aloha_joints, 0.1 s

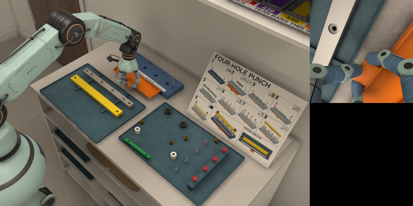R joints -3 62 63 0 59 6, 603 35 44, -15 0 -99, 99 -6 -15, 23, tips 0 -7 138, 23 3 144, -27 7 145. Torso joints 319. Base. Camera -118 -868 1125, 49 48 -73, 70 -71 0
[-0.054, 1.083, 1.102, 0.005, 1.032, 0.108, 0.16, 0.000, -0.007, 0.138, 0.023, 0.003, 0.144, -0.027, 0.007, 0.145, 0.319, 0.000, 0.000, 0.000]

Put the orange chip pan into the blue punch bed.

[-0.055, 1.086, 1.113, 0.004, 1.005, 0.109, 0.06, 0.000, -0.006, 0.137, -0.005, -0.002, 0.130, 0.002, -0.002, 0.132, 0.319, 0.000, 0.000, 0.000]
